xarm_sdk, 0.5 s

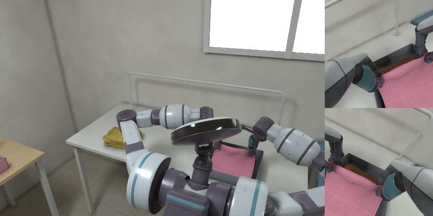R 691 -115 930, -14 16 -98, 99 -1 -14, 0, tips 20 50 152, 30 66 155, 6 66 153. L 692 72 930, -15 -15 -98, -99 1 15, 0, tips 22 -49 153, 30 -67 155, 5 -61 154. Base. Camera -560 -225 1816, 79 42 -44, 45 -89 -4
right.set_servo_cartesian([691.1, -115.2, 930.2, -171.7, -8.9, 88.0])
right.set_gripper_position(0)
right.move_thumb(20.0, 49.7, 152.1)
right.move_index(30.1, 65.8, 155.0)
right.move_middle(6.4, 66.5, 153.4)
left.set_servo_cartesian([692.5, 72.0, 929.6, 171.3, -8.8, -89.0])
left.set_gripper_position(0)
left.move_thumb(21.7, -48.6, 153.3)
left.move_index(30.4, -66.5, 155.0)
left.move_middle(5.4, -61.3, 154.2)
base.move(0.0, 0.0, 0.0)

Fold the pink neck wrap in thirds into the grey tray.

right.set_servo_cartesian([716.7, -115.7, 904.4, -170.1, -8.9, 87.4])
right.move_thumb(22.8, 58.2, 149.4)
right.move_index(29.9, 58.4, 152.5)
right.move_middle(6.3, 66.3, 153.3)
left.set_servo_cartesian([718.5, 71.7, 904.2, 169.8, -9.0, -88.9])
left.move_thumb(21.7, -53.4, 151.3)
left.move_index(29.9, -63.5, 153.7)
left.move_middle(6.0, -60.0, 153.8)
base.move(0.0, 0.2, 0.0)
